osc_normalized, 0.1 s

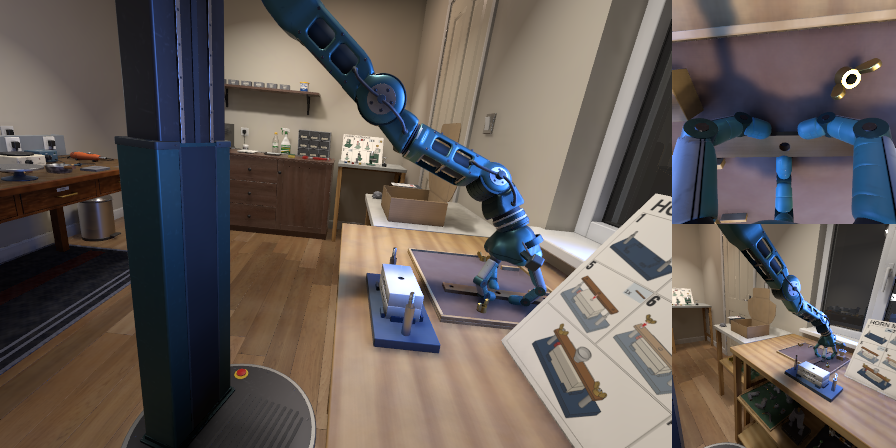R 620 68 5, 0 0 -100, -95 32 0, 37, tips 0 -24 136, 22 13 135, -26 15 136. Base. Camera 463 -604 309, -28 92 -29, 94 32 9

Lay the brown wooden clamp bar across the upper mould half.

[0.001, 0.000, 0.029, 0.000, 0.000, 0.000, 0.71, 0.000, 0.000, 0.000, 0.000, 0.000, 0.000, 0.000, 0.000, 0.000, 0.000, 0.000, 0.000]
